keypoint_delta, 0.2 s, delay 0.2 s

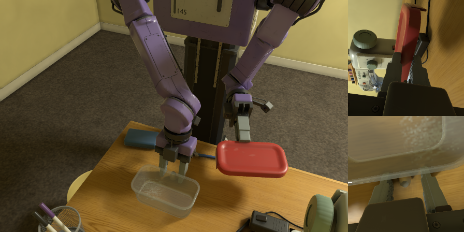R 10 634 495, -7 99 -16, -92 0 39, 43. L 193 541 533, -5 21 -98, 1 98 21, 17. Camera 652, 1 65 76, 100 -2 0

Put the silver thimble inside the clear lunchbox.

R500499500460500516540501483 L500500500500495499500504501
